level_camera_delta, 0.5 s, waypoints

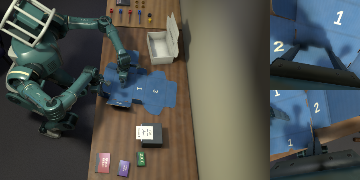R -119 1315 779, 24 97 -4, -16 0 -99, 2. L 10 1359 910, 1 100 0, -16 0 -99, 100. Base. Camera 1374, 5 85 52, 100 -6 0

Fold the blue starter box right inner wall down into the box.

R530491494508500553502 L500516500500500501501
